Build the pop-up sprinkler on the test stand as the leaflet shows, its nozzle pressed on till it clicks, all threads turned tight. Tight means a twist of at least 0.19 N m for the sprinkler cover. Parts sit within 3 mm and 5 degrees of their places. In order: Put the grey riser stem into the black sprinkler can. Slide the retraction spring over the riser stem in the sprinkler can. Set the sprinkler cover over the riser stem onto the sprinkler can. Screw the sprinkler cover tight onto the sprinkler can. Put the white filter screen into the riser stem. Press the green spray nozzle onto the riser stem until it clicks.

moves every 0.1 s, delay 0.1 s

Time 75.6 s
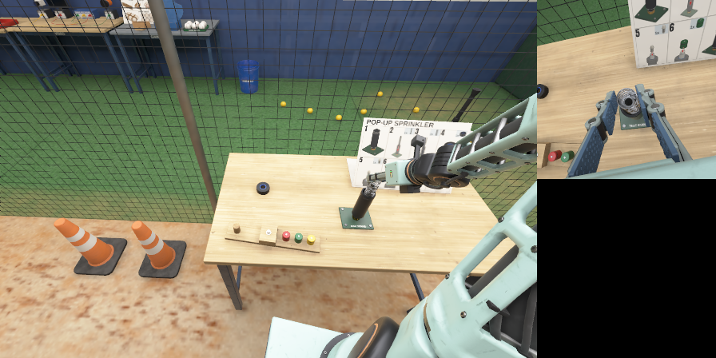C547 R589639373496579561600501505032e571514283

R500523499
R500517499
R500511500
hold
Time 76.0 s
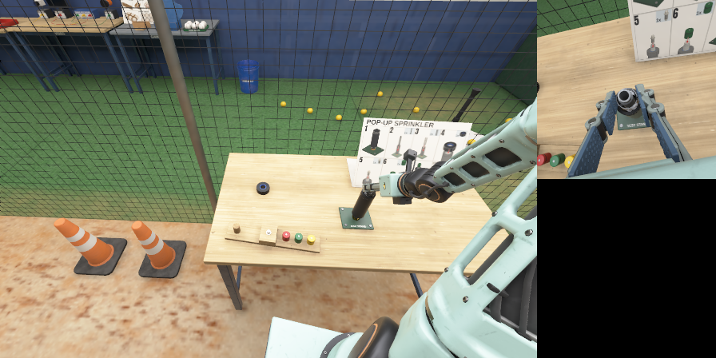C547 R589649373496579561600501506032e574518288

hold
R500500500
hold
hold
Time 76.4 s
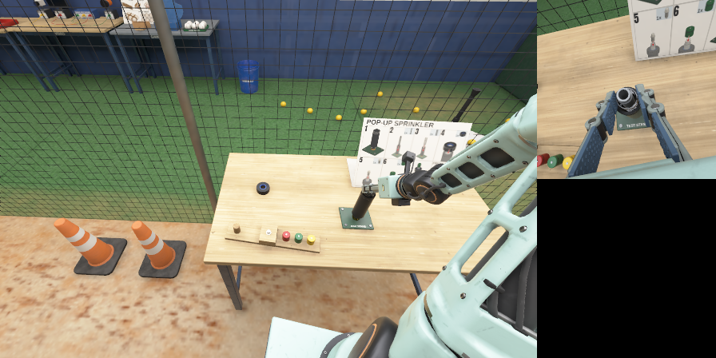C547 R589649373496579561600501505032e574518289

R500499500499500500540
R500499500499500500540
R500500500500500500540
R500501500500500500540
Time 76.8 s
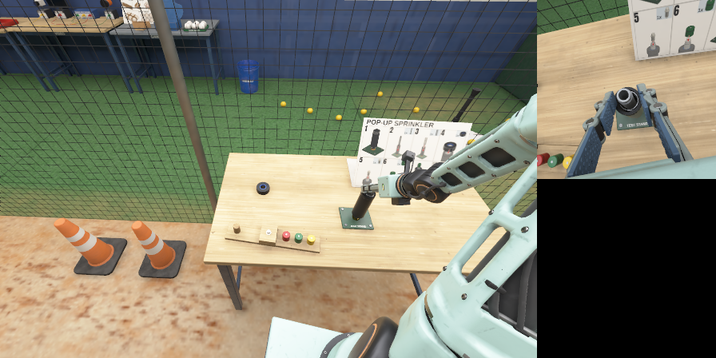C547 R589649373496579561600501505049e574518288

R500500500500500500530
R500500500
hold
hold
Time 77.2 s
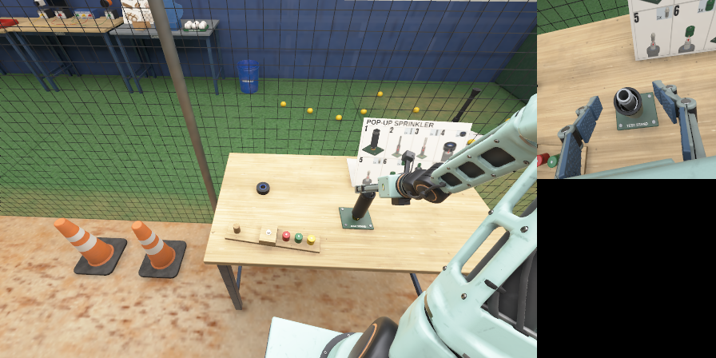C547 R589649373496579561600501506085e574518288

R500498499
R500491495
R500481492
R498471489500497500500
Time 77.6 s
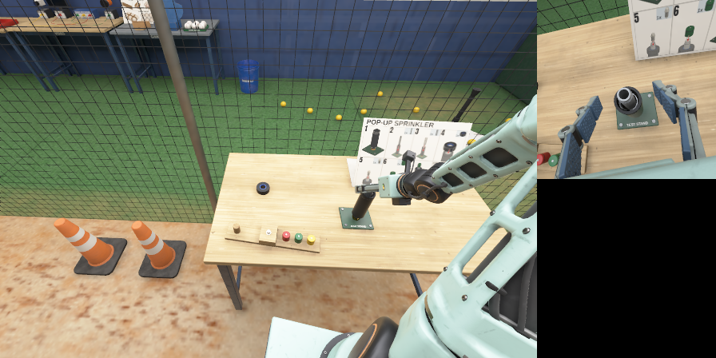C547 R589647372496579561600501505085e573515284

R494467489499494500500
R482473493497489499500
R470483499495485499500
R465491505494483499500
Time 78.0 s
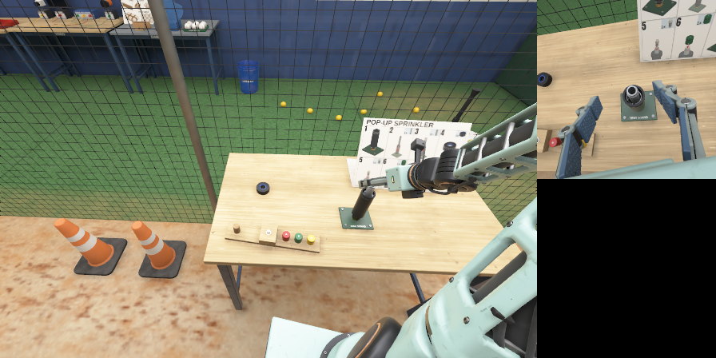C547 R584634368490581558598500518085e564509278

R465495507494483498500
R464498508494482498500
R464500509495483498500
R465503511495483498500
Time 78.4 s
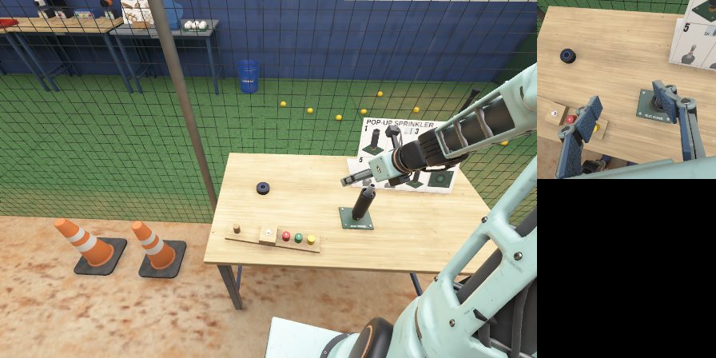C547 R568632371478586546590500543085e559510282

R465504512495483497500
R465506513496482497500
R466508513496483497500
R466510513496483496500
